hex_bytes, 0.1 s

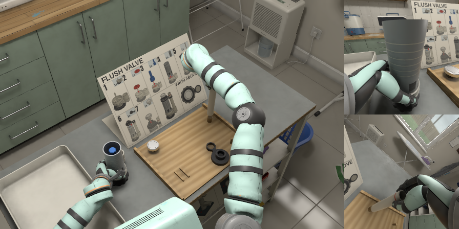R 154 920 954, 0 100 -1, 89 0 47, 20, tips 13 23 104, 20 55 105, 5 55 105. L -197 1081 694, 48 73 48, 71 0 -71, 63, tips 13 -2 105, 18 -77 105, 3 -77 105. Base. Camera 1129, 0 75 66, 100 0 0

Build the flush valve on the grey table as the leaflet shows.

8037717E9800800800F1680080080080080080080080080080080080080080080069B800800800800800800800800800800800800
